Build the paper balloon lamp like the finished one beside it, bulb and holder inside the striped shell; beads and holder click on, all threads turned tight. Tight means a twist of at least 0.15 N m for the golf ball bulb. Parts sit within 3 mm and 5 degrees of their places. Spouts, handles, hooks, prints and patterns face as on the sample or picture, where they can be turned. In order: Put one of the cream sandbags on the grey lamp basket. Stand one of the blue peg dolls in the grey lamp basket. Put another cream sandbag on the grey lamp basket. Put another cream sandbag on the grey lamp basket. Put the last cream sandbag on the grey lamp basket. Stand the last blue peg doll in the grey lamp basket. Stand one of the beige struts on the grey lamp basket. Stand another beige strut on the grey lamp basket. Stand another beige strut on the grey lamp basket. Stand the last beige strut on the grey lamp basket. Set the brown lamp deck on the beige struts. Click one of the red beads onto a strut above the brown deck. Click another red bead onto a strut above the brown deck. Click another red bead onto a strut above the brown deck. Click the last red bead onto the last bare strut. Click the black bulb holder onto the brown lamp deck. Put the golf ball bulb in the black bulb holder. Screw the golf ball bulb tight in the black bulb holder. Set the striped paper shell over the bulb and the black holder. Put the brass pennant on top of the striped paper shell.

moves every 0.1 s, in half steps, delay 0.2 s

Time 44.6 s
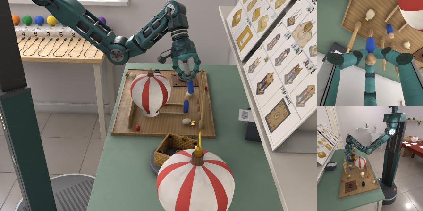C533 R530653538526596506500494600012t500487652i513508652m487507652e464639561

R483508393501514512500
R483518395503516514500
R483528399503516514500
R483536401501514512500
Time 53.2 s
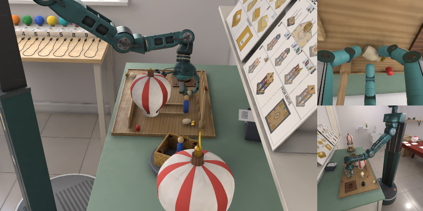C533 R536700588524597510544481588032t500474652i521512651m480512651e465637585

hold
hold
Rt500502500i498499500m502499500
Rt500504500i496498500m504498500
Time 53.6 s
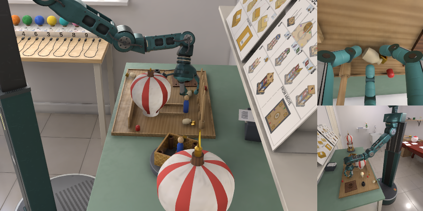C533 R537701588523597510544480588038t500474652i524514652m476514652e466636584

hold
Rt500504500i496498500m504498500
Rt500504501i496498500m504498500
Ri496498500m504498500
Rt500499500i499499499m501499499
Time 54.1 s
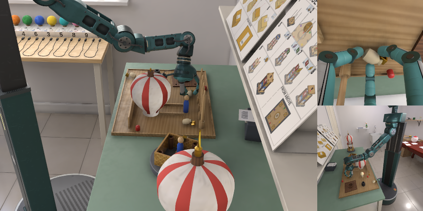C533 R536701587523597510544480588029t500478652i520512653m480512652e466636584

Rt500503498i494496497m507496497
Rt500507496i489493494m512493494
Rt500510495i486492493m514492493
Rt500509496
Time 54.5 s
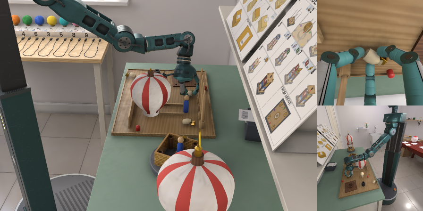C533 R536702588523597510544480588026t500479652i519511652m481511652e466636584

hold
hold
R498482502t500502499i491495496m509495496
R496462506500496500500t500501500
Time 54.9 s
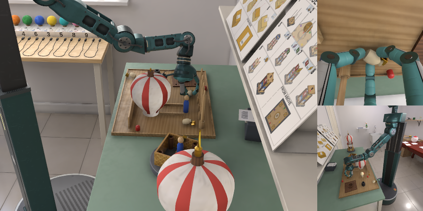C533 R536702588523597511544480588023t500483650i518511652m482510652e466636584

R496444524506486502500
R495434544514476503500m509495496
R494430564522468497500t500503499
R491434576531462490500i490495496m510495496
